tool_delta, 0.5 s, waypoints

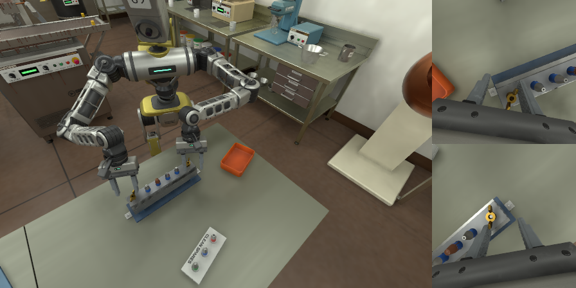R -287 639 364, 8 94 -33, -97 0 -22, 52. L -63 639 476, 5 94 -33, -99 0 -13, 52. Base. Camera 741, 3 73 68, 100 -4 0

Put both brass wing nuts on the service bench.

R523480508500500500500 L479519491500500500500 B500500500
